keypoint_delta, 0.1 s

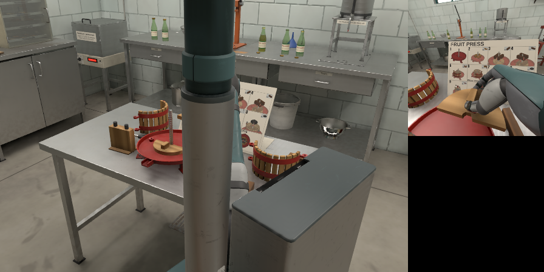R -19 529 1291, -53 72 46, 65 -1 76, 19, tips 15 23 124, 15 68 125, 7 45 62. Base. Camera 716, 0 44 90, 100 -1 0

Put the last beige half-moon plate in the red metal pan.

R455518508504498504482499483t502517496i502484495m500500500 B500500500
